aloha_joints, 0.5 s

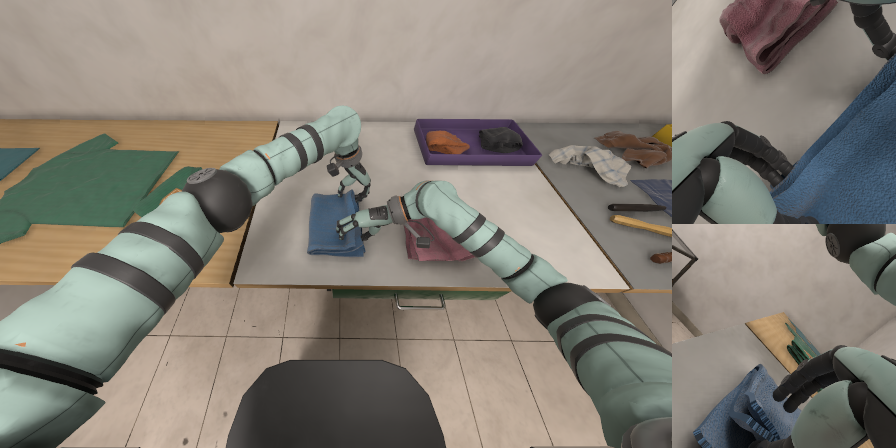R joints 42 39 -35 100 117 -69 -35, 451 -39 863, -1 43 -91, -3 90 43, 36, tips 13 15 104, 18 64 105, 4 64 105. L joints 89 10 -61 38 110 -91 -18, 585 -38 864, -1 36 -93, -3 93 36, 36, tips 13 -15 104, 18 -64 105, 3 -63 105. Torso joints 215. Base. Head 0 45. Camera 157 -1 1328, 58 0 -81, 0 -100 0
[1.548, 0.166, -1.067, 0.672, 1.925, -1.596, -0.318, 0.44, 0.013, -0.015, 0.104, 0.018, -0.064, 0.105, 0.003, -0.063, 0.105, 0.736, 0.686, -0.608, 1.750, 2.045, -1.207, -0.612, 0.45, 0.013, 0.015, 0.104, 0.018, 0.064, 0.105, 0.004, 0.064, 0.105, 0.215, 0.000, 0.000, 0.000, -0.001, 0.787]

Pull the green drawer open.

[1.539, 0.137, -1.023, 0.659, 1.918, -1.516, -0.363, 0.45, 0.013, -0.015, 0.104, 0.018, -0.064, 0.105, 0.003, -0.063, 0.105, 0.764, 0.781, -0.618, 1.778, 2.067, -1.266, -0.550, 0.45, 0.013, 0.014, 0.104, 0.018, 0.064, 0.105, 0.004, 0.064, 0.105, 0.215, 0.000, 0.000, 0.000, -0.002, 0.788]
